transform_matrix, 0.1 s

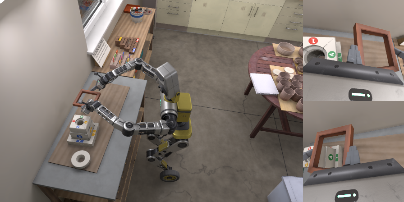R 670 -149 246, 75 15 -64, 2 -98 -21, 0. L 707 37 247, 63 -43 -64, -41 -89 20, 0. Base. Camera 237 1136 1613, -3 -66 -75, -100 0 4
right matrix: 0.662 0.021 0.749 0.670 -0.140 -0.978 0.152 -0.149 0.736 -0.205 -0.645 0.246; gripper: 0.000
left matrix: 0.660 -0.408 0.631 0.707 -0.138 -0.891 -0.432 0.037 0.739 0.198 -0.644 0.247; gripper: 0.000
base: 0.000 0.000 0.000

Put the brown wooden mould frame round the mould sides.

right matrix: 0.661 0.066 0.747 0.679 -0.114 -0.976 0.186 -0.094 0.741 -0.208 -0.638 0.263
left matrix: 0.666 -0.383 0.640 0.710 -0.112 -0.899 -0.422 0.089 0.737 0.210 -0.642 0.263
